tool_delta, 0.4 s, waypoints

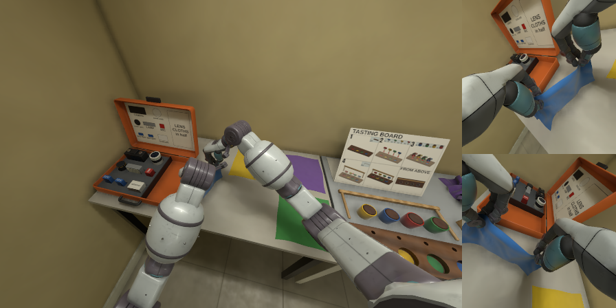R -80 589 516, 2 100 -1, -88 2 48, 0, tips 22 54 150, 30 70 155, 6 67 151. L -160 585 374, 1 100 -1, 69 -1 -73, 0, tips 23 -55 150, 29 -74 154, 6 -67 153. Base. Head -5 45. Camera 1523, 0 71 71, 100 0 0

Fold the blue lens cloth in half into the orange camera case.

R512564508499500482500t502517493i499481492m500499499 L483473509500499482500t501484494i500518493m501506497 B500500500
